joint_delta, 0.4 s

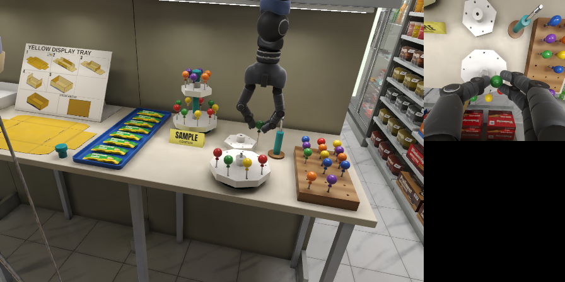R joints -33 131 -48 122 -1 0 -130, 315 -722 143, 1 0 -100, -41 -91 0, 16, tips 0 -18 176, 15 21 178, -15 19 177. Torso joints 881. Base. Camera -384 -432 464, 87 -19 -46, -19 -98 5

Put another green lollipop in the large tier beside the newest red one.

R456503606565451424565485t500509496i500491497m500494498 B500500500
